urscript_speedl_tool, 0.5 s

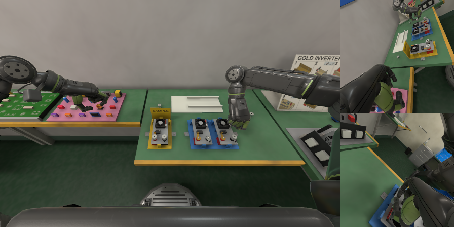R 293 436 299, 0 100 1, 18 0 -98, 7, tips 17 31 107, 18 61 108, 7 45 62, -10 43 56, -22 42 51. L -303 348 321, 0 100 0, -82 0 -57, 15, tips 17 -26 106, 17 -68 108, 6 -44 74, -10 -40 66, -21 -39 60. Base. Head 0 50. Camera 496, 0 77 64, 100 0 0

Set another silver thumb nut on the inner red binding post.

speedl(in_tool([-0.095, 0.067, -0.024, 0.00, -0.01, -1.27]), a=5) # right
rq_move(255) # right
set_thumb([0.000, 0.000, 0.000]) # right
set_index([0.000, 0.000, 0.000]) # right
set_middle([0.000, 0.000, 0.000]) # right
set_ring([0.000, 0.000, 0.000]) # right
set_little([0.000, 0.000, 0.000]) # right
speedl(in_tool([0.000, 0.001, 0.000, 0.00, 0.00, 0.00]), a=5) # left
rq_move(215) # left
set_thumb([0.000, 0.000, 0.000]) # left
set_index([0.000, 0.000, 0.000]) # left
set_middle([0.000, 0.000, 0.000]) # left
set_ring([0.000, 0.000, 0.000]) # left
set_little([0.000, 0.000, 0.000]) # left
set_base([0.000, 0.000, 0.000])
set_head([0.00, 0.00])
